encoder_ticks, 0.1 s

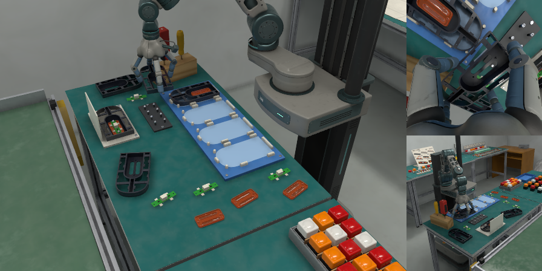R joints 84 -61 27 100 0 53 -12, 449 -323 904, 0 -1 -100, 98 -19 0, 92, tips 0 -56 157, 97 0 156, 0 55 157, -104 0 153. Torso joints 580. Base. Camera 913 941 1675, -37 -69 -62, -88 47 -1
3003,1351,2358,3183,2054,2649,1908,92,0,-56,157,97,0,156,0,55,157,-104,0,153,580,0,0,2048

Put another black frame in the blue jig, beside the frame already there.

3031,1279,2301,3274,2043,2621,1744,77,0,-43,156,97,0,156,0,34,153,-98,0,156,580,0,0,2048
